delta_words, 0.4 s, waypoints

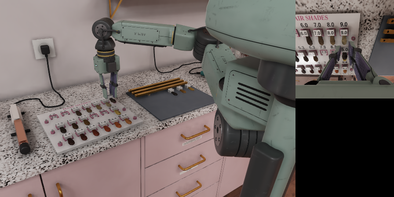R -149 403 847, 1 100 0, 83 0 56, 21. Base. Camera 476, 0 45 89, 100 -1 0

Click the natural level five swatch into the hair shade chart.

R left 118 down 1 near 46 tipleft 1 close 9 B500500500
